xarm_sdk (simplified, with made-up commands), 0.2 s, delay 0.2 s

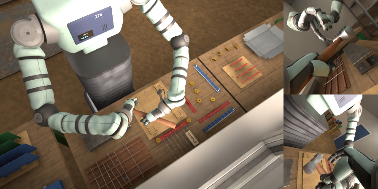R 434 -16 213, 1 23 -97, -65 74 17, 44, tips 13 12 104, 17 68 105, 3 68 105. L 492 15 118, 1 -44 -90, -16 89 -44, 0, tips 29 -55 86, 18 -36 54, 5 -34 54. Base. Camera 708 -135 1001, -37 22 -90, 52 85 0
right.set_servo_cartesian([433.9, -15.9, 213.5, 170.0, 8.9, -140.2])
right.set_gripper_position(461)
right.move_thumb(12.9, 11.5, 104.3)
right.move_index(17.4, 67.6, 105.4)
right.move_middle(3.3, 68.0, 105.1)
left.set_servo_cartesian([492.5, 15.0, 117.5, -154.1, -3.5, -171.6])
left.set_gripper_position(0)
left.move_thumb(29.5, -54.9, 85.6)
left.move_index(17.9, -35.6, 54.1)
left.move_middle(4.8, -33.9, 53.7)
base.move(0.0, 0.0, 0.0)

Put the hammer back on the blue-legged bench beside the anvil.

right.set_servo_cartesian([431.8, -5.8, 183.3, 169.7, 10.4, -141.9])
right.set_gripper_position(466)
right.move_thumb(13.6, 11.1, 104.4)
right.move_index(17.4, 67.8, 105.4)
right.move_middle(3.2, 67.8, 105.0)
left.set_servo_cartesian([492.1, 15.1, 118.7, -154.0, -3.9, -171.6])
left.move_thumb(28.9, -57.6, 83.8)
left.move_index(18.0, -40.6, 46.1)
left.move_middle(5.0, -33.8, 52.7)
base.move(0.0, 0.1, 0.0)
